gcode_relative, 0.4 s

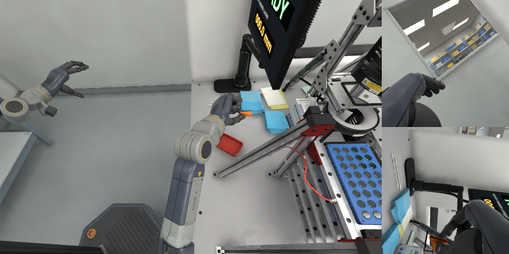R 675 -176 194, 76 -38 -52, 54 82 19, 0, tips 15 36 124, 17 55 126, 7 44 68, -10 42 60, -21 40 54. L 398 379 178, 67 23 -71, -67 -24 -71, 96, tips 15 12 123, 21 -106 124, 4 -106 125, -13 -107 122, -28 -104 102. Camera 339 -355 666, 34 45 -83, 72 -69 -8

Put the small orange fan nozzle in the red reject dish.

T1 G91 G1 X-21.3 Y10.0 Z-46.2 A-2.2 B7.4 C8.5 S0.0
T1 M100 (thumb) 0.8 1.3 -0.4
T1 M100 (index) -0.6 -1.9 -1.1
